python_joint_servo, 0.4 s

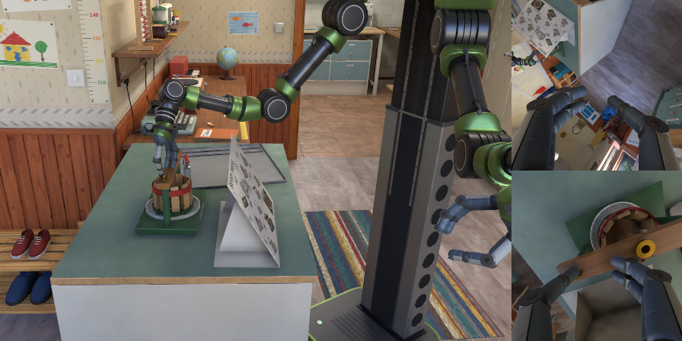R joints 14 35 73 33 -83 127, 714 -300 210, 0 0 -100, -73 -68 0, 45, tips 0 -34 146, 12 28 147, -12 28 146. L joints 53 48 74 25 -103 -132, 570 627 392, 38 -66 -64, 30 75 -59, 30, tips 0 24 145, 12 -23 147, -12 -23 147. Torso joints 714. Base. Camera 1192 1013 790, -49 -78 -39, -85 52 2
right.servo_j([0.236, 0.608, 1.266, 0.578, -1.445, 2.213])
right.gripper.move(0.045)
right.move_thumb(0.000, -0.034, 0.146)
right.move_index(0.012, 0.028, 0.147)
right.move_middle(-0.012, 0.028, 0.146)
left.servo_j([0.929, 0.843, 1.295, 0.436, -1.802, -2.305])
left.gripper.move(0.030)
left.move_thumb(0.000, 0.024, 0.145)
left.move_index(0.012, -0.023, 0.147)
left.move_middle(-0.012, -0.023, 0.147)
torso.move(0.714)
base.move(0.000, 0.000, 0.000)

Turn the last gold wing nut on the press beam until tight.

right.servo_j([0.173, 0.583, 1.303, 0.548, -1.430, 2.273])
right.gripper.move(0.039)
right.move_thumb(0.000, -0.028, 0.145)
left.servo_j([0.928, 0.847, 1.283, 0.435, -1.796, -2.307])
left.move_index(0.012, -0.023, 0.146)
left.move_middle(-0.012, -0.022, 0.146)
base.move(0.000, 0.000, -0.001)
